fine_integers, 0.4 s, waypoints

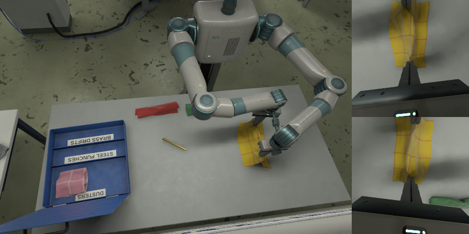R 484 164 974, 0 0 -100, -17 -99 0, 2. L 662 147 974, 0 0 -100, 0 100 0, 2. Base. Camera 939 -376 2045, -45 8 -89, 12 99 4
48385,16432,97423,-31287,2663,32,162,66229,14745,97365,-31,-31410,-32,202,0,0,0

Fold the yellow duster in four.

47975,15664,101446,-31402,840,48,0,66231,15160,101489,-30,-31393,-41,0,-2,3,2
